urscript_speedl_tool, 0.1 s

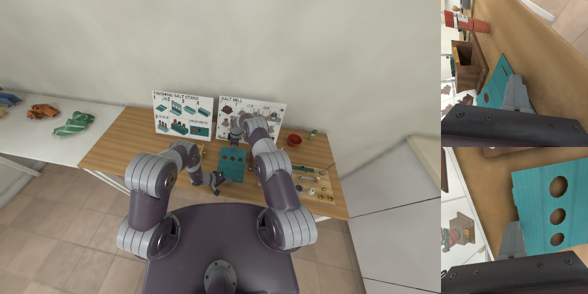R 92 817 568, 0 100 -2, -18 -2 -98, 0. L 53 838 337, 78 60 19, -57 80 -18, 0. Base. Camera 853, 0 82 57, 100 0 0

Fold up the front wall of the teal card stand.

speedl(in_tool([-0.004, 0.047, -0.117, 0.00, 0.00, 0.00]), a=5) # right
rq_move(254) # right
speedl(in_tool([0.000, 0.000, 0.000, 0.00, 0.00, 0.00]), a=5) # left
rq_move(254) # left
set_base([0.000, 0.000, 0.00])
